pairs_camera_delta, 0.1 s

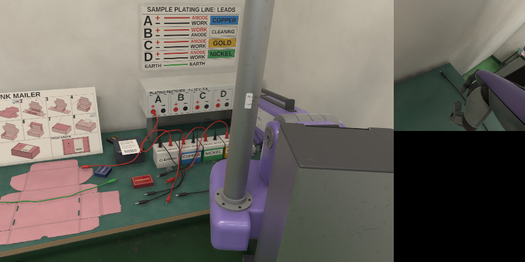R 269 80 1388, -1 77 64, 66 49 -58, 5, tips 17 31 104, 18 65 105, 6 36 86, -9 32 78, -19 32 70. Base. Camera 819, 5 -88 -47

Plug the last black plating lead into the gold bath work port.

position x=+59 y=+35 z=-1 rotation rx=-3.0 ry=+10.9 rz=+3.7 grip=+1 thumb thumb_x=+0 thumb_y=-1 thumb_z=+0 index index_x=+0 index_y=+0 index_z=+0 middle middle_x=+0 middle_y=+0 middle_z=+0 ring ring_x=+0 ring_y=+0 ring_z=+0 little little_x=+0 little_y=+0 little_z=+0 | base forward=+0 left=+0 turn_left=+0.0
